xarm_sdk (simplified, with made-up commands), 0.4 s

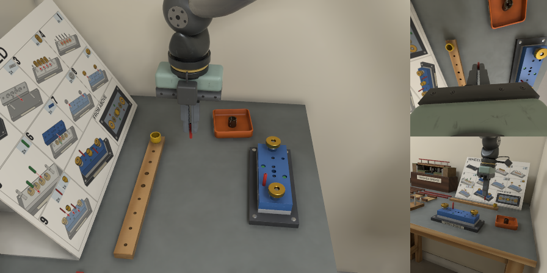R 624 -225 96, 1 0 -100, -100 0 -1, 5. Base. Camera 546 321 532, 7 -76 -64, -100 -9 0
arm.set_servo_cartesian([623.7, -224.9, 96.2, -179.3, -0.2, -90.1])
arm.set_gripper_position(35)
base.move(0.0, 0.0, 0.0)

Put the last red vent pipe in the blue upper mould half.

arm.set_servo_cartesian([528.3, -215.5, 100.6, -179.8, 0.0, -90.1])
arm.set_gripper_position(0)
base.move(0.0, -0.1, 0.0)
